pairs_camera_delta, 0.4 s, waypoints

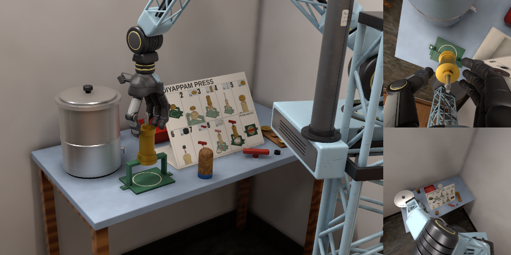R -146 -8 1475, -3 92 39, 54 -31 78, 70, tips 0 -45 176, 30 41 178, 0 48 178, -30 43 178. Camera 768, 3 -92 -38

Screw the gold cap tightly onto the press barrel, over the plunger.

position x=+1 y=+0 z=+0 rotation rx=+0.8 ry=-34.2 rz=-14.0 grip=-4 index index_x=+0 index_y=+1 index_z=+1 middle middle_x=+0 middle_y=-3 middle_z=+0 ring ring_x=+0 ring_y=+0 ring_z=+1
